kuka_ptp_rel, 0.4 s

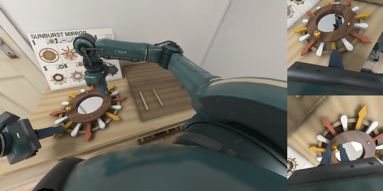R joints 87 29 -78 93 -92 100 -163, 479 -103 873, 0 1 -100, -73 68 0, 24. L joints 108 60 -123 126 -91 25 152, 422 113 836, 31 -64 -70, -95 -13 -30, 0. Torso joints 263. Base. Head -37 46. Camera 93 -49 1192, 56 -42 -72, -61 -80 0

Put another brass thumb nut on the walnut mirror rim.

R: PTP_REL {A1 -0.41, A2 0.00, A3 -0.21, A4 0.31, A5 -0.32, A6 -0.37, A7 0.25}
R: GRIP(0.0)
L: GRIP(0.4)
